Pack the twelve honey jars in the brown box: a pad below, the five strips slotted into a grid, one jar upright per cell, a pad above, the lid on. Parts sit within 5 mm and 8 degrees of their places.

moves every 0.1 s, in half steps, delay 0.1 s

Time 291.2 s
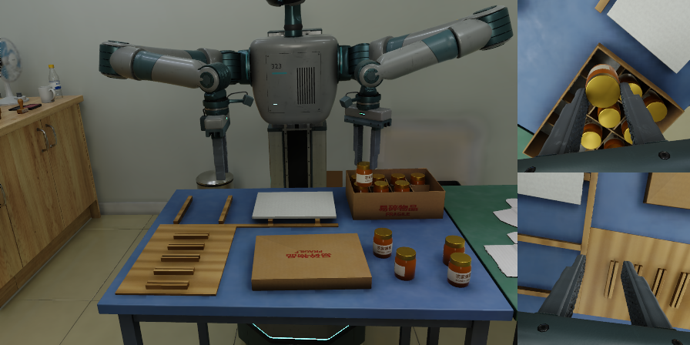C520 R471608537500600500493500400047e398530580 L574615558500600500434500576043e655522564

L500574503
L500590503e482558473
L500596503e486560475
L500580503
L500558503
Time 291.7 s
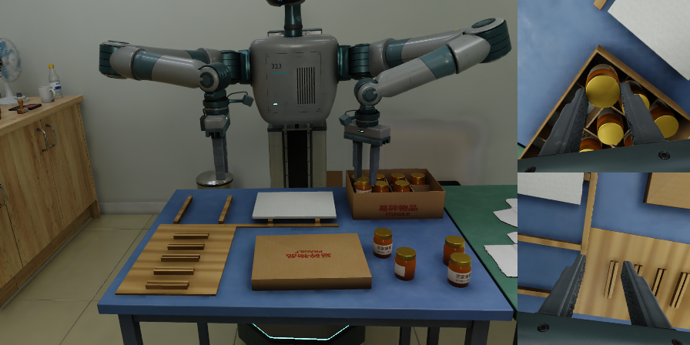C520 R471609537500600500493500400047e398530580 L574631558500600501434500576043e653532559

L500530503
hold
hold
hold
hold
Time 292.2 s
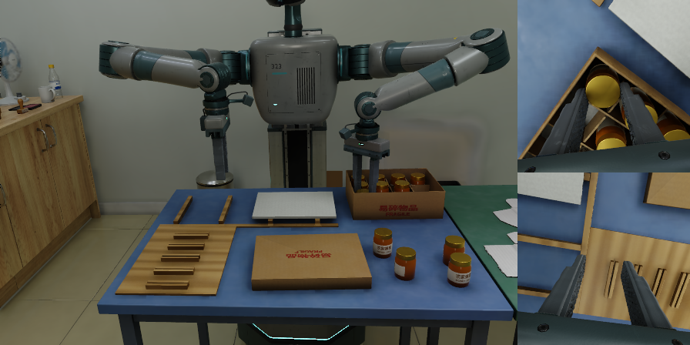C520 R471608537500600500493500400047e398530580 L574637558500600500434500576043e652535558

L500500503500500500510
L500500503500500500504
hold
hold
L501490502
L501474502
